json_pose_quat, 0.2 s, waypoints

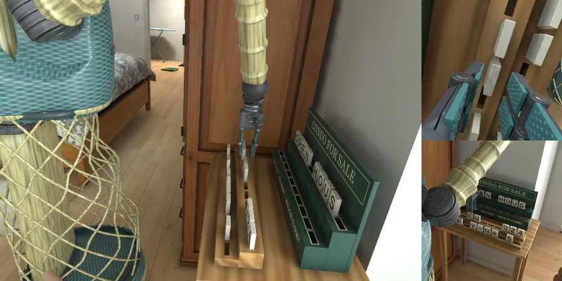R 677 -177 138, -1 0 -100, -98 19 1, 30. Base. Camera 406 -1099 581, 13 91 -40, 99 -12 6
{"arm": {"position": [0.677, -0.177, 0.138], "rotation": [0.003, 0.638, -0.770, -0.003], "gripper": 0.030}, "base": [0.000, 0.000, 0.000]}

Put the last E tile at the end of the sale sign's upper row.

{"arm": {"position": [0.678, -0.178, 0.138], "rotation": [0.003, 0.638, -0.770, -0.005]}, "base": [0.000, 0.000, 0.001]}
